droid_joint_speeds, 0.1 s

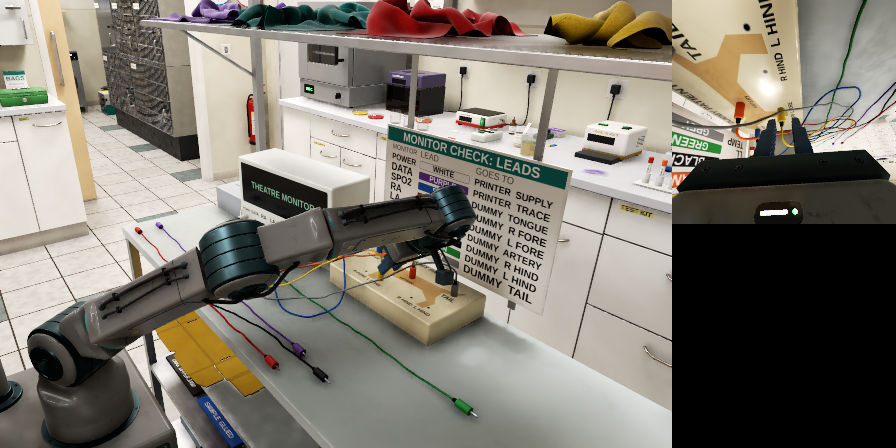R joints 58 54 61 58 -5 92 86, 611 -197 960, 6 65 -76, -100 10 0, 22. Torso joints 351. Base. Camera -20 -827 1437, 56 72 -40, 79 -61 1

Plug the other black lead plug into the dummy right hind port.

[0.17, -0.44, -0.13, 0.45, -0.30, -0.13, -0.09, 0.80, 0.000, 0.000, 0.000, 0.00]
